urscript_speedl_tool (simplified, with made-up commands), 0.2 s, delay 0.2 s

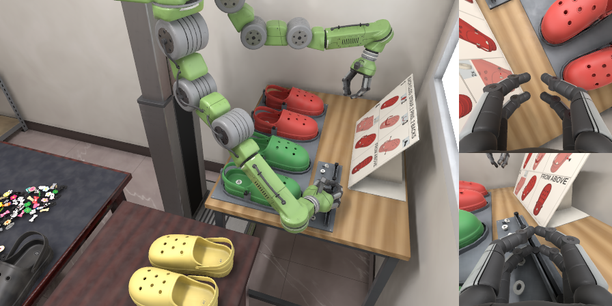R 325 852 778, 65 31 69, 73 0 -69, 0, tips 18 -7 146, 18 6 146, -18 13 146, -18 -13 146. L 483 747 1209, -29 94 -19, -67 -6 74, 16, tips 18 16 147, 18 -16 146, -18 -16 147, -18 16 147. Base. Camera 898, -2 66 75, 100 3 0

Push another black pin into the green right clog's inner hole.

right: speedl(in_tool([0.067, -0.001, -0.020, 0.00, 0.00, 0.00]), a=5)
right: rq_move(255)
right: set_thumb([0.000, 0.000, 0.000])
right: set_index([0.000, 0.000, 0.000])
right: set_middle([0.000, 0.000, 0.000])
right: set_ring([0.000, 0.000, 0.000])
left: speedl(in_tool([0.000, 0.000, 0.000, 0.00, 0.00, 0.00]), a=5)
left: rq_move(224)
left: set_thumb([0.000, 0.000, 0.000])
left: set_index([0.000, 0.000, 0.000])
left: set_middle([0.000, 0.000, 0.000])
left: set_ring([0.000, 0.000, 0.000])
set_base([0.000, 0.000, 0.00])
